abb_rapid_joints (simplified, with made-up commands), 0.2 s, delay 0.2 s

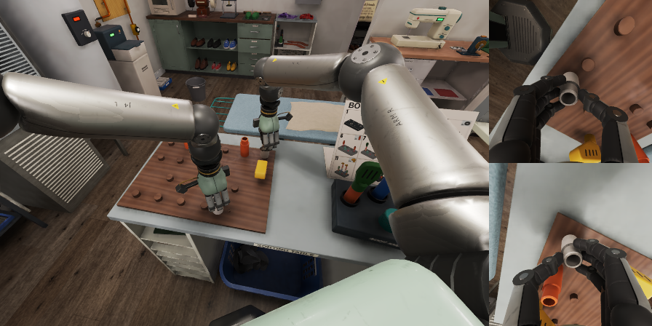R joints 105 25 -130 59 -68 29 -55, 672 -310 947, -1 -1 -100, -100 0 1, 24, tips 0 -18 144, 23 13 145, 0 23 147, -23 14 145. L joints 111 -1 -118 95 -60 19 12, 481 -52 946, 0 0 -100, 99 11 0, 25, tips 0 20 145, 23 -16 146, 0 -23 148, -23 -14 146. Torso joints 751. Base. Camera 133 -28 1477, 64 -23 -73, -33 -94 0
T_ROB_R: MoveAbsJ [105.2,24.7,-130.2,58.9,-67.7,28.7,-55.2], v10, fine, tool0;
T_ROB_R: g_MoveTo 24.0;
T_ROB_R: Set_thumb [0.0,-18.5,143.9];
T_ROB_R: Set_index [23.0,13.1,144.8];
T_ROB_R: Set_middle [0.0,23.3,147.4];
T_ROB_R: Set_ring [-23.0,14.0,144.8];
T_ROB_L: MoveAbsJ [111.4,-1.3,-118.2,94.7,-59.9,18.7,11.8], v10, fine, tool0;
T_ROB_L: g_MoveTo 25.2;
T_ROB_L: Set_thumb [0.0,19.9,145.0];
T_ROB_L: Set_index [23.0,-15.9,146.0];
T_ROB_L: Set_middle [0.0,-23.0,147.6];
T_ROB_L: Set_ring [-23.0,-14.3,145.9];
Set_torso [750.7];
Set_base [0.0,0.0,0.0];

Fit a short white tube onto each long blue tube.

T_ROB_R: MoveAbsJ [111.2,24.1,-128.3,62.4,-73.5,30.1,-53.6], v300, fine, tool0;
T_ROB_R: g_MoveTo 9.0;
T_ROB_R: Set_thumb [0.0,-13.7,143.0];
T_ROB_R: Set_index [23.0,14.1,144.8];
T_ROB_R: Set_middle [0.0,12.8,144.9];
T_ROB_R: Set_ring [-23.0,15.0,145.8];
T_ROB_L: MoveAbsJ [117.7,4.9,-112.9,102.3,-64.6,22.4,16.9], v300, fine, tool0;
T_ROB_L: g_MoveTo 10.2;
T_ROB_L: Set_thumb [0.0,17.9,144.0];
T_ROB_L: Set_index [23.0,-17.9,146.0];
T_ROB_L: Set_middle [0.0,-17.3,145.4];
T_ROB_L: Set_ring [-23.0,-16.2,146.0];
